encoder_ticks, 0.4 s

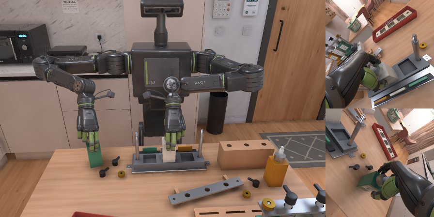R joints 92 83 -97 137 -122 61 -142, 389 -288 104, 4 -14 -99, 94 35 -1, 64, tips 15 7 125, 24 86 126, 6 85 126, -10 40 66, -21 39 60. L joints 96 23 -99 124 55 -89 104, 413 19 112, 0 0 -100, -100 -1 0, 44, tips 15 -16 124, 24 -74 125, 7 -74 125, -10 -43 56, -22 -42 50. Torso joints 464. Base. Camera 1160 -41 664, -88 4 -47, 4 100 0
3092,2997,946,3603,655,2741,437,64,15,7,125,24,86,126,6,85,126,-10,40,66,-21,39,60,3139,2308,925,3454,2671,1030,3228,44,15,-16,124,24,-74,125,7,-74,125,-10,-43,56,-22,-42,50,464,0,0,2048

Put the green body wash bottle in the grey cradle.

3077,2996,939,3602,632,2729,446,51,15,13,125,24,80,126,6,76,126,-10,40,66,-21,39,60,3138,2309,924,3453,2671,1030,3228,29,18,-39,119,23,-63,123,6,-63,122,-11,-42,56,-22,-42,50,464,0,0,2048
